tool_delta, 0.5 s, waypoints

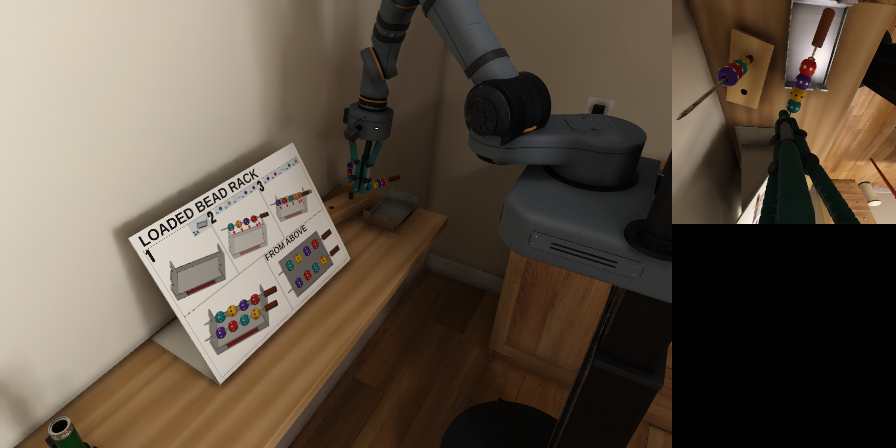R 44 606 1023, -14 99 -9, 96 15 21, 6. Base. Camera 724, -1 57 82, 100 2 0

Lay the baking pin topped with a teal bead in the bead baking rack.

R471526542482504475494
